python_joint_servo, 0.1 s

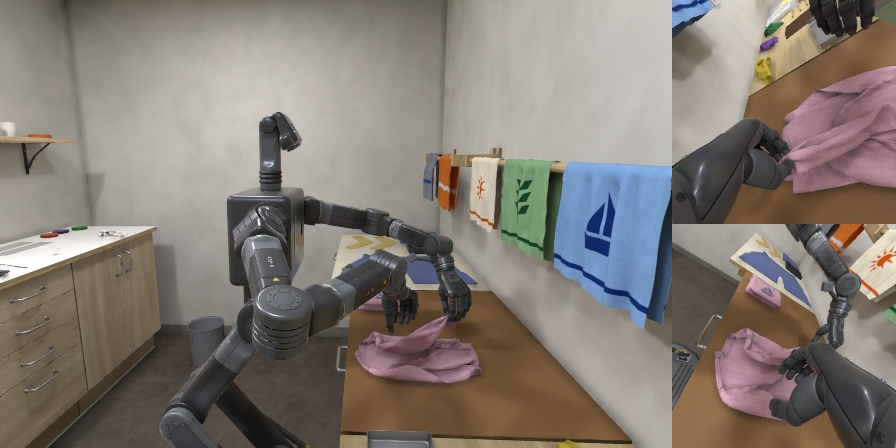R joints 45 68 -52 128 87 -55 -19, 343 -168 952, 3 9 -100, 35 93 9, 38, tips 15 20 124, 21 74 125, 4 73 125, -13 74 121, -28 76 109. L joints 77 25 -88 79 92 -49 -23, 524 8 898, 0 0 -100, -32 95 0, 0, tips 16 -43 122, 21 -58 125, 4 -57 124, -12 -54 122, -28 -55 109. Torso joints 323. Base. Camera 253 -1152 1390, -6 98 -18, 100 6 -1
right.servo_j([0.792, 1.180, -0.902, 2.238, 1.518, -0.961, -0.329])
right.gripper.move(0.038)
right.move_thumb(0.015, 0.020, 0.124)
right.move_index(0.021, 0.074, 0.125)
right.move_middle(0.004, 0.073, 0.125)
right.move_ring(-0.013, 0.074, 0.121)
right.move_little(-0.028, 0.076, 0.109)
left.servo_j([1.349, 0.437, -1.536, 1.376, 1.601, -0.854, -0.395])
left.gripper.move(0.000)
left.move_thumb(0.016, -0.043, 0.122)
left.move_index(0.021, -0.058, 0.125)
left.move_middle(0.004, -0.057, 0.124)
left.move_ring(-0.012, -0.054, 0.122)
left.move_little(-0.028, -0.055, 0.109)
torso.move(0.323)
base.move(0.000, 0.000, 0.000)

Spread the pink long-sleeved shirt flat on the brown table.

right.move_index(0.021, 0.073, 0.125)
right.move_ring(-0.013, 0.073, 0.121)
right.move_little(-0.027, 0.076, 0.109)
left.servo_j([1.308, 0.389, -1.497, 1.242, 1.689, -0.889, -0.606])
left.move_thumb(0.016, -0.049, 0.120)
left.move_index(0.021, -0.052, 0.123)
left.move_middle(0.004, -0.055, 0.123)
left.move_ring(-0.013, -0.054, 0.122)
